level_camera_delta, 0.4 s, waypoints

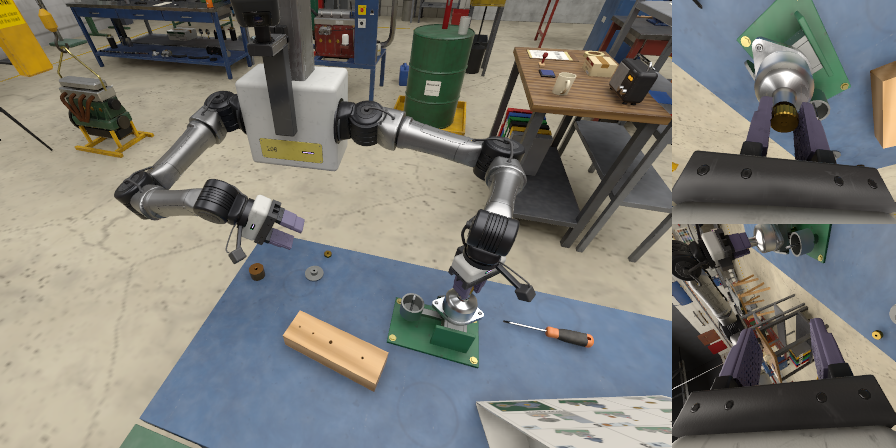R -109 495 494, 87 49 -6, -49 87 3, 52. L 282 593 412, 0 100 0, -90 0 -43, 26. Base. Camera 787, -2 69 73, 100 2 0

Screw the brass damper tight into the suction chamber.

R500500500500500502500 L500500500500605500492 B500500500
